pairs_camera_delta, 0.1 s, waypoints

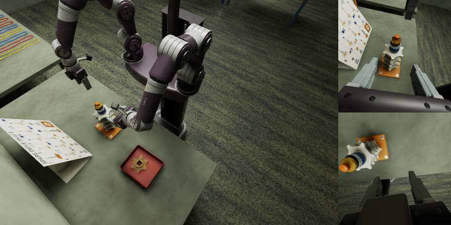R -464 -155 875, -3 53 85, -83 -49 28, 60. L -253 8 764, -68 -14 72, 59 -68 44, 72. Base. Camera 1001, 4 -52 -85

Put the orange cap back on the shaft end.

R: position x=-46 y=-49 z=+28 rotation rx=+0.9 ry=-2.2 rz=-1.5 grip=+10 | L: position x=+0 y=+0 z=+0 rotation rx=+0.0 ry=-0.1 rz=-0.2 | base forward=+0 left=+0 turn_left=+0.0
